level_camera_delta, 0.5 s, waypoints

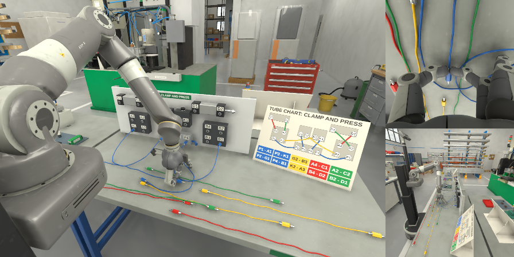R -87 596 662, 2 100 3, 34 -4 94, 2, tips 0 -15 159, 30 110 169, 0 11 161, -30 108 169. Base. Camera 1392, -1 45 89, 100 2 0

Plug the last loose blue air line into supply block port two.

R495476501500500500498t500515490i500496502m500476484r500489506 B500500500
